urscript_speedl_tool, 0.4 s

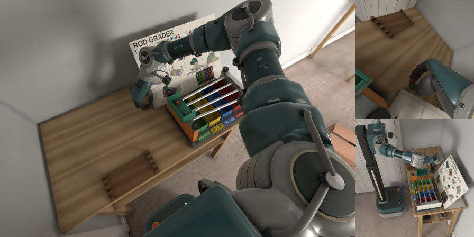R -135 571 417, 13 99 11, -75 17 -64, 8, tips 15 35 124, 24 57 125, 7 57 125, -10 41 58, -21 40 52. Base. Head -32 59. Camera 629, 0 86 52, 100 0 0

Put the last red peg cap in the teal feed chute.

speedl(in_tool([0.022, -0.030, -0.129, 0.01, -0.12, -0.70]), a=5)
rq_move(255)
set_thumb([0.000, 0.000, 0.000])
set_index([0.000, 0.000, 0.000])
set_middle([0.000, 0.000, 0.000])
set_ring([-0.001, 0.004, -0.003])
set_little([-0.002, 0.004, -0.004])
set_base([0.000, 0.000, 0.000])
set_head([0.00, 0.00])
